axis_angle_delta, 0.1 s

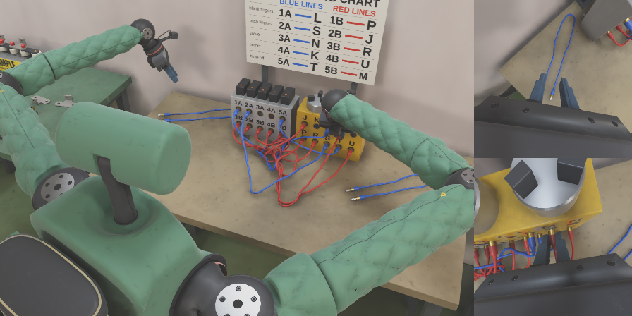R 904 4 121, 48 12 -87, 25 -97 1, 12. L 783 634 181, 32 -27 -91, -64 -76 0, 27. Base. Camera -256 -527 1076, 58 49 -65, 62 -78 -3

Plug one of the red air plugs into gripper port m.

right position: 0.9 0.2 -0.1; rotation: 0.32 -0.94 -0.09 0.5; gripper: 0.0
left position: 0.1 0.0 -0.1; rotation: -0.68 0.73 0.10 0.1
base: 0.0 0.0 0.0
